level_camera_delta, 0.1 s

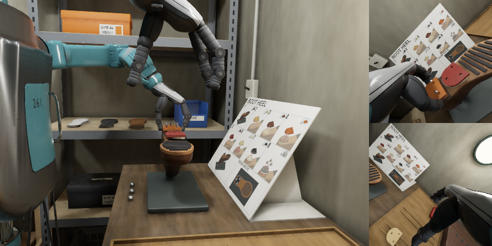R -16 -4 400, 0 100 0, 97 0 24, 96, tips 15 -12 123, 21 106 124, 4 106 125. L -36 137 829, 0 100 0, -99 0 -14, 52, tips 15 -12 124, 24 -79 126, 6 -79 125. Base. Camera 314, 0 15 99, 100 -2 0

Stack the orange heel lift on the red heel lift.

R500500500 L500486500500500500485t501489499i500507499m500507499
